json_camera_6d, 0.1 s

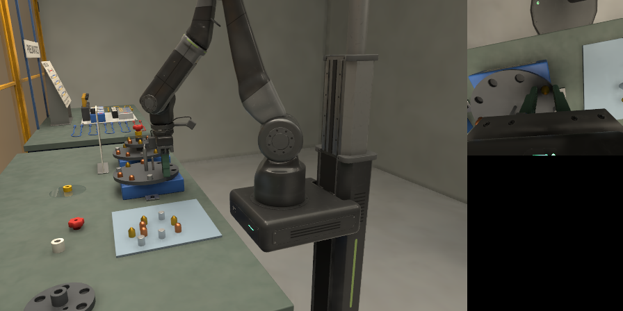R -210 49 1109, 2 96 27, 26 26 -93, 30. Base. Camera 417, -2 -96 -27
{"arm": {"position": [-0.210, 0.049, 1.109], "rotation": [0.965, -0.091, 0.247, 0.263, 0.259, -0.929], "gripper": 0.030}, "base": [0.000, 0.000, 0.000]}

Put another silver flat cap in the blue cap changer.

{"arm": {"position": [-0.210, 0.048, 1.109], "rotation": [0.965, -0.089, 0.248, 0.263, 0.260, -0.929], "gripper": 0.030}, "base": [0.000, 0.000, 0.000]}
